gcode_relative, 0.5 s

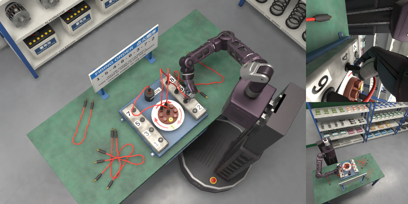R 314 42 99, 4 69 -73, -100 8 2, 2, tips 10 31 103, 13 52 105, 6 38 53, -9 36 47, -18 35 42. Base. Camera 90 722 1744, 20 -32 -93, -82 -57 1

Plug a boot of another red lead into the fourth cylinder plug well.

G91 G1 X-2.1 Y0.5 Z9.5 A0.0 B0.0 C0.0 S0.0
M100 (thumb) -2.3 -16.3 7.4
M100 (index) -3.0 17.0 8.1
